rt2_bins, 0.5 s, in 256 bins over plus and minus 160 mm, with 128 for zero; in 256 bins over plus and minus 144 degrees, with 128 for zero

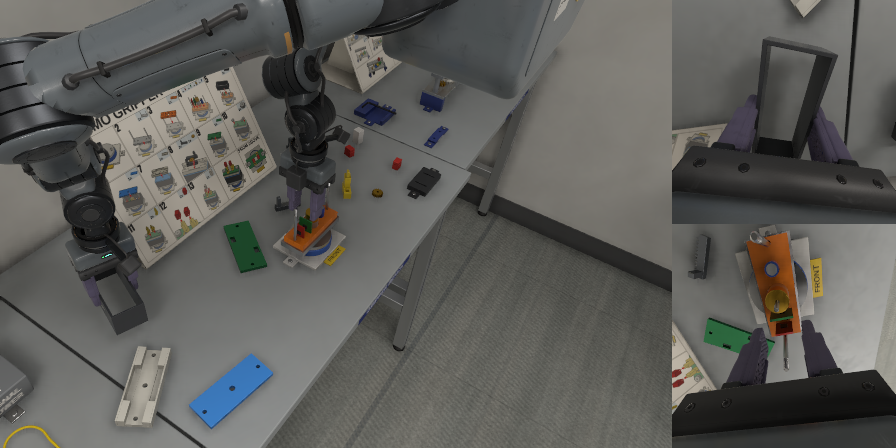R 241 29 128, -1 0 -100, -100 0 1, 40. L 415 362 79, 1 1 -100, 34 94 1, 55. Base. Camera -190 706 858, 34 -64 -69, -84 -54 8

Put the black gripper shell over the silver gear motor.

0 113 39 156 128 128 128 147 90 46 171 128 128 109 130 128 128 128
